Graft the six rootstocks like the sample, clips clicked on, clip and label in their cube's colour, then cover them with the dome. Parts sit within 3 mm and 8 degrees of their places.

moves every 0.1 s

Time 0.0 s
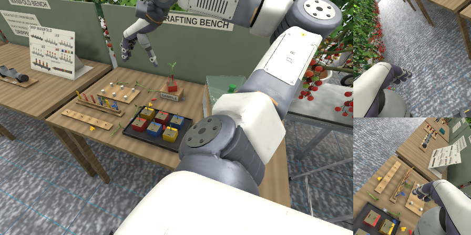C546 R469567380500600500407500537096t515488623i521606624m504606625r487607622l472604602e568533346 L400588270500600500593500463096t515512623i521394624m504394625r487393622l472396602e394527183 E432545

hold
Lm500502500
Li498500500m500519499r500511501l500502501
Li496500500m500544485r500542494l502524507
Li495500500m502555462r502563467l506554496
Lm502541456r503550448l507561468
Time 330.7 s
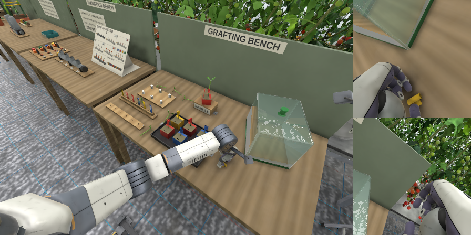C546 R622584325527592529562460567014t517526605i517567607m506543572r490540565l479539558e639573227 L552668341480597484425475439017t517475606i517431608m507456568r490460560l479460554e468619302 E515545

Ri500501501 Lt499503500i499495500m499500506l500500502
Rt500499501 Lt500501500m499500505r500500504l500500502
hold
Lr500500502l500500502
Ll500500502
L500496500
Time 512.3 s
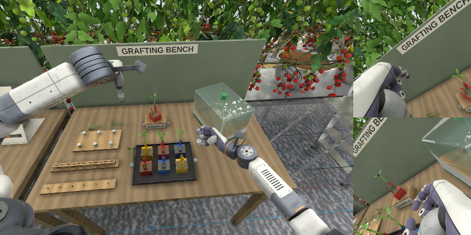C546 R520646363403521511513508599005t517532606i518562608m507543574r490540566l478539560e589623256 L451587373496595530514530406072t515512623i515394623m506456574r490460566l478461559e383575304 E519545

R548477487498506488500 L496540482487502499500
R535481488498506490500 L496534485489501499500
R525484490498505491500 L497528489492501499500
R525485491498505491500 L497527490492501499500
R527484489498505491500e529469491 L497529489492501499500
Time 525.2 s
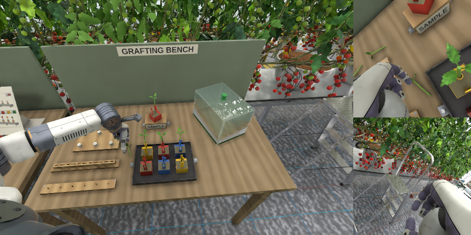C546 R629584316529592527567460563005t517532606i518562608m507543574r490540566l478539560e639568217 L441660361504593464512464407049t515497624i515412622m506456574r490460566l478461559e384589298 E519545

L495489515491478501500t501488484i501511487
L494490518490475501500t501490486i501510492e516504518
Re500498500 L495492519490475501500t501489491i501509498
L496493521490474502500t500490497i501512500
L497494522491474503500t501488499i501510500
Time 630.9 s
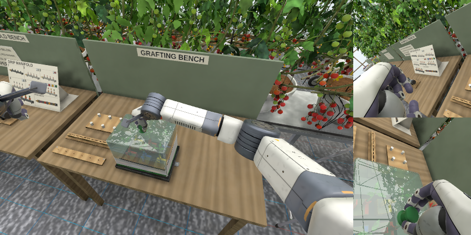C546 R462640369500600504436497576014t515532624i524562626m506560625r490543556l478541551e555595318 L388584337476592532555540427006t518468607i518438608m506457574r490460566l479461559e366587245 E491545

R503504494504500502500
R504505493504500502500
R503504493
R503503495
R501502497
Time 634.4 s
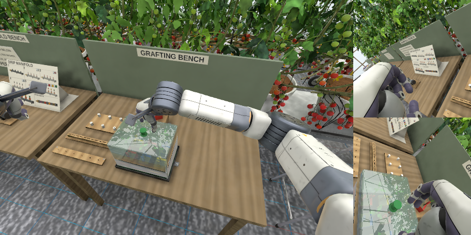C546 R473616353498600508436492576052t515513624i524580625m506581625r490541566l478539560e571589319 L388583337476592532555540427006t518468607i518438608m506457574r490460566l479461559e366587246 E491545

hold
hold
hold
hold
hold
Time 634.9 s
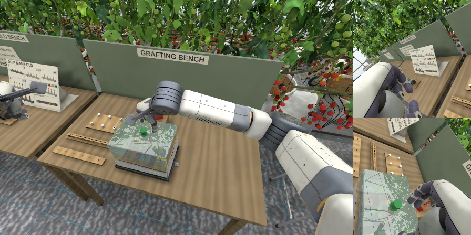C546 R474616352498600508436493576052t515513624i524580625m506581625r490541566l478539560e571589319 L388584337476592532555540427006t518468607i518438608m506457574r490460566l479461559e366587246 E491545

hold
hold
hold
hold
hold
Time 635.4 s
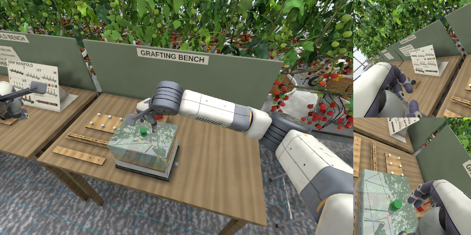C546 R474616352498600508436493576052t515513624i524580625m506581625r490541566l478539560e571589319 L388584337476592532555540427006t518468607i518438608m506457574r490460566l479461559e366587246 E491545

done
